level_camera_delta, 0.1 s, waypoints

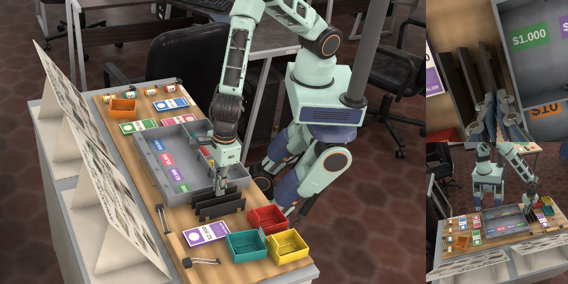R 92 1036 1156, 0 100 -1, -41 1 91, 3. Base. Camera 1103, 4 60 80, 100 -7 0

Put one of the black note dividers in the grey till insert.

R495466507501501499497 B500500500
